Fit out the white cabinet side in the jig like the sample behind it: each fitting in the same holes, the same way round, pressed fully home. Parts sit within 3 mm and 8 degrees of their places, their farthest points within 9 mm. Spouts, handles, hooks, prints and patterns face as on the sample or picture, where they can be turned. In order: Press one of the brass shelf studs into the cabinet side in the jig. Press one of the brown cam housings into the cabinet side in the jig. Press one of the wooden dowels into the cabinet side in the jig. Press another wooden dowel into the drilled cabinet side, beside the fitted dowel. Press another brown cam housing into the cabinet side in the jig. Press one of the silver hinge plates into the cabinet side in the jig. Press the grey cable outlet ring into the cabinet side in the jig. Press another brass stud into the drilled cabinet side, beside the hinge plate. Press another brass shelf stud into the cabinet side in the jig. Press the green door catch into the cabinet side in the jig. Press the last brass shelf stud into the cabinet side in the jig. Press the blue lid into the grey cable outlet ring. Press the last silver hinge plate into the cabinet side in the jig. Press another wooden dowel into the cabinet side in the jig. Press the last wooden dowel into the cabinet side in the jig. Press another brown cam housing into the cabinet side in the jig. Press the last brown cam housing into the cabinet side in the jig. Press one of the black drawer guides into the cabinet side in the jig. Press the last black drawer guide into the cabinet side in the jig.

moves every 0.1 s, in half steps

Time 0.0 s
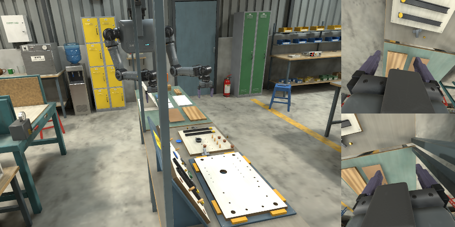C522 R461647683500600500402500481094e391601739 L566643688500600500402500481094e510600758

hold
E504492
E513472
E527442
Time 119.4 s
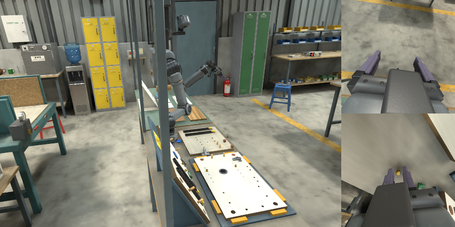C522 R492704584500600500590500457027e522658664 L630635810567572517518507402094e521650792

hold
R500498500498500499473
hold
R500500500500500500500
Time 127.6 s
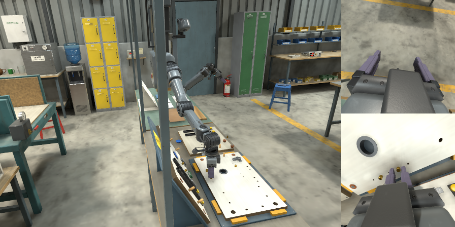C522 R547695503501600500489500401019e519629589 L630642810567572517518507402094e521656792

hold
hold
hold
hold
hold
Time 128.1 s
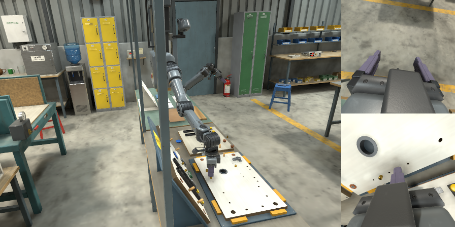C522 R547695503501600500489500401000e519629589 L630642810567572517518507402094e521656792

hold
R501510503502500501500
R499520506
R498526511502500501500
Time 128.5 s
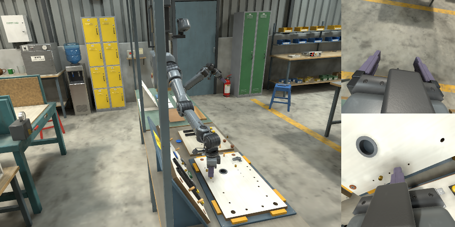C522 R547696503500600501489501401000e519628588 L630642810567572517518507402094e521656792

R498536515503500502500
R497548521
R495556525504500500500
R495558525
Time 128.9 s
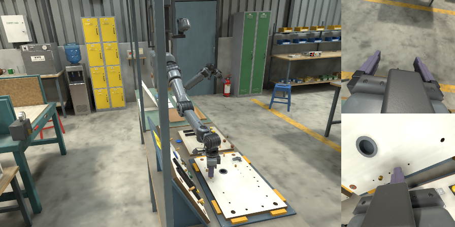C522 R547696503500600501488501401000e519629589 L630642809567572517518506402094e521656792

hold
hold
hold
R497540517502500501500
R498520511500500500500
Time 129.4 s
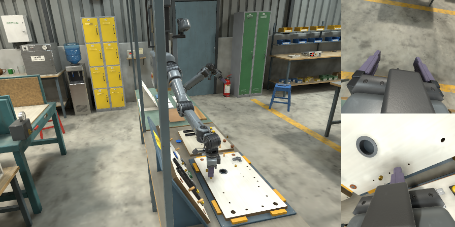C522 R547696503500600502488501401000e519629588 L630642809567572517518506402094e521656792

R500500504498500499500
R501484498
R500480496
hold
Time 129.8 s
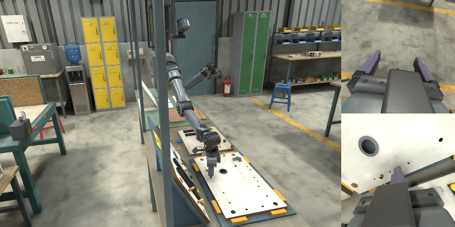C522 R547693503500600501489501401000e519628588 L630641810567572517518507402094e521656792

hold
R499502502
hold
R501492498 L500494500
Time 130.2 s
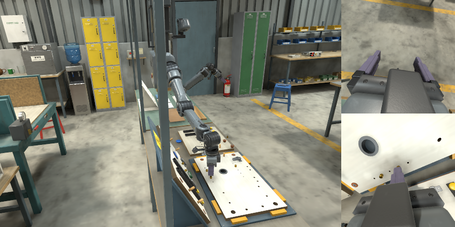C522 R547693503500600501488501401000e519628588 L630641810567572517518507402094e521656792

R500482500e501488503 L500484500e500482500
R500472500e501470503 L500470500e498468499
R502462501e499462502 L502460501e500460500
R500452500e499464502 L500454500e503458502
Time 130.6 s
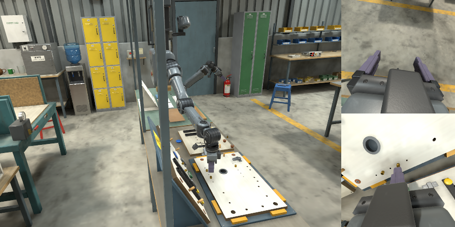C522 R547687503500600501489501401000e519623588 L630635810567572517518507402094e522650792

R500454500e499464502 L500454500e503458502
R500460500e499462502 L500458500e502460501
R500462500e499462502 L500462500e500460500
R500464500e500462500 L500464500e498462499
